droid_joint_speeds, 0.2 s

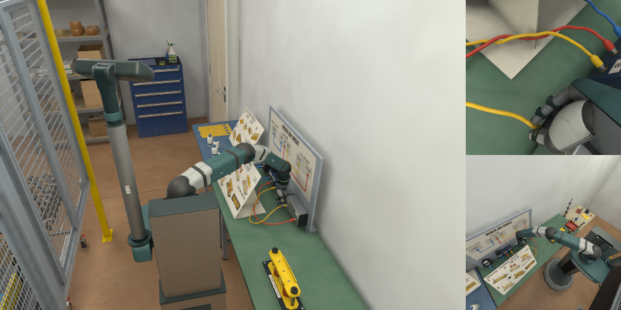R joints 61 77 54 47 -66, 334 -551 65, -58 -8 -81, 81 4 -59, 6, tips 17 36 124, 24 56 126, 4 59 125. Torso joints 800. Base. Camera -968 6 1234, 84 -18 -52, -21 -98 0

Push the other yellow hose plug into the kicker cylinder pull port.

[-0.02, -0.04, 0.02, 0.02, 0.02, 0.75, -0.006, -0.093, 0.021, 0.009, 0.066, 0.011, 0.001, 0.058, 0.017, 0.000, 0.000, 0.000, 0.00]
